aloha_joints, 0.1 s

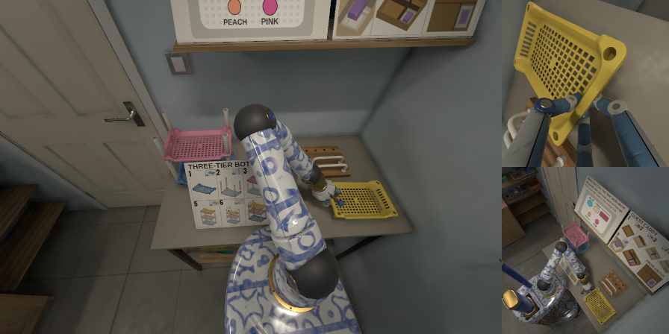R joints -22 55 -49 134 -71 -3 -25, 337 -266 47, -5 -57 -82, 7 82 -57, 0, tips 0 -13 146, 5 1 145, -5 0 144. Torso joints 572. Base. Camera 13 140 788, 59 -9 -80, -15 -99 0
[-0.376, 0.954, -0.852, 2.344, -1.231, -0.058, -0.434, 0.00, 0.000, -0.013, 0.146, 0.005, 0.001, 0.145, -0.005, 0.000, 0.144, 0.572, 0.000, 0.000, 0.000]

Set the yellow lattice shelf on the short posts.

[-0.432, 0.907, -0.872, 2.368, -1.231, 0.031, -0.426, 0.17, 0.000, 0.010, 0.132, -0.022, -0.012, 0.123, 0.020, -0.012, 0.123, 0.572, 0.000, 0.000, 0.000]
